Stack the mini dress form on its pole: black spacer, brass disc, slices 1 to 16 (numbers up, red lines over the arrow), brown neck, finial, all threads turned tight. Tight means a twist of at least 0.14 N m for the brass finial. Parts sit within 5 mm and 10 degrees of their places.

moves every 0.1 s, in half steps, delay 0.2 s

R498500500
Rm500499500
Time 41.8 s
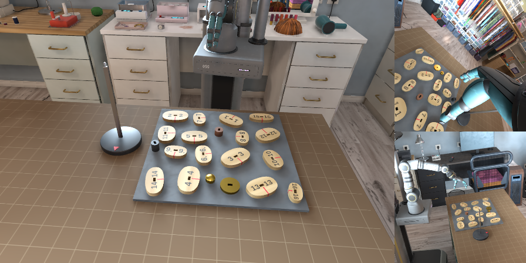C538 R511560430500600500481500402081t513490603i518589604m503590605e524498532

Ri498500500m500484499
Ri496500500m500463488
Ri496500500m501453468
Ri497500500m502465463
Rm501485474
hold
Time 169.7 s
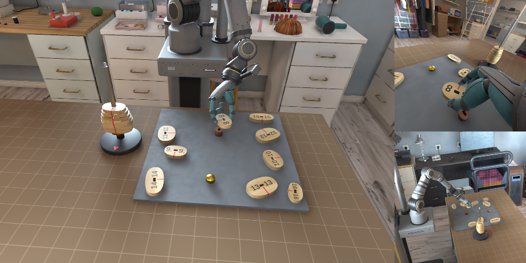C538 R514611411526586456410506457023t513515605i512564605m505537556e506510495

R383422494512414490500e388468527
R381422493509422494500m500501498e407482515
R380416489507430497500
R380412487500442498500
R381412485498452502500
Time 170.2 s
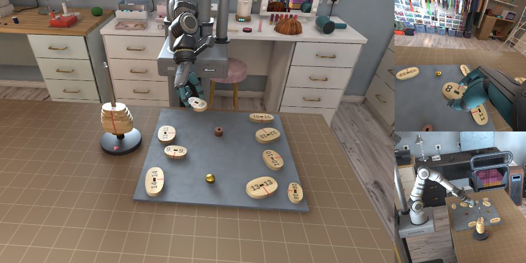C538 R493596410550585485448516416023t513515605i512564605m505537553e486503500

R380412489493464503500
R382412489491474504500
R382412489487484503500
R384414490485490505500
R382416489483492505500
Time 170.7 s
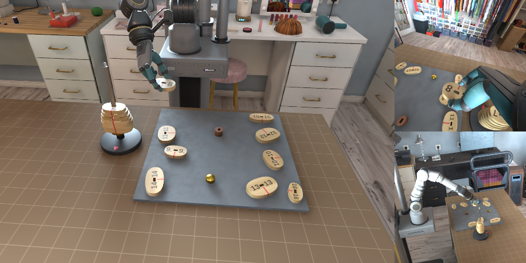C538 R473581408552586497472514405023t513515605i512564605m505538553e480504500

R382418489485490505500
R380434489485484503500
R376456486489478502500
R386480488492474500500
R400500489496474501500
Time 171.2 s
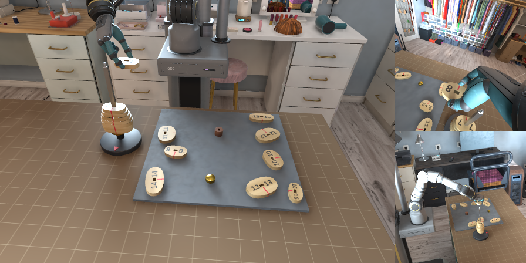C538 R449564405549587493481503402023t513515605i512564605m505538553e472507495

R432508494498480500500
R462508496498488500500
hold
R496500499
hold
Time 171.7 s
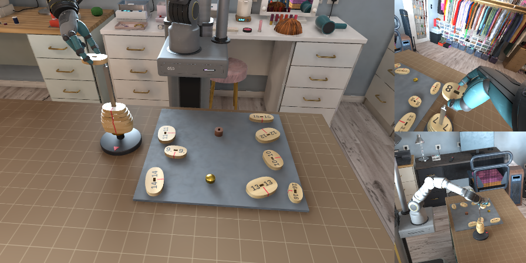C538 R433564404550587497494500400023t513515605i512564605m505538553e463515487

hold
R508502512
R517504524
R526506534500498500500
R527506536
R519508526
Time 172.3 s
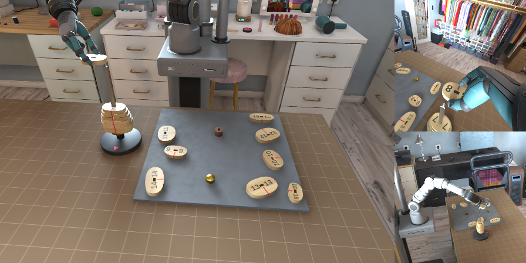C538 R434564406550587497494500400023t513515605i512564605m505538553e464513490

R511510517
R505512507
R502514502
R500514500
R498514500
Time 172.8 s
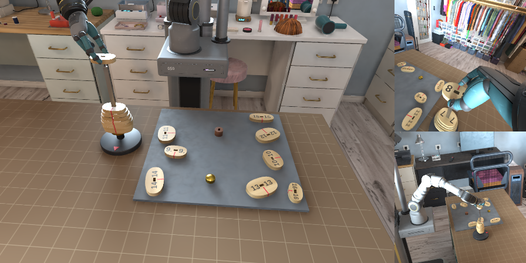C538 R438566410550587498495500400023t513515605i512564605m505538553e466510492

hold
hold
hold
hold
R500506500
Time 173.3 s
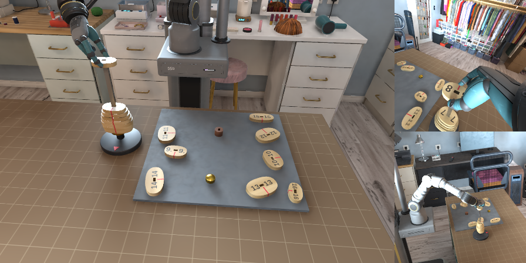C538 R437568410550587498495500400023t513515605i512564605m505538553e465511492

R500510500
R500516500
R500516500
R500518500
R500520498
R500526498
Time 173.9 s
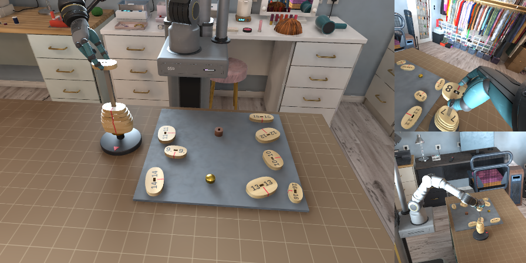C538 R438571410550587498495500400023t513515605i512564605m505538553e465511491

R500534498
R500550500
R500568500
R500600500t500517496
R500622500e481538463
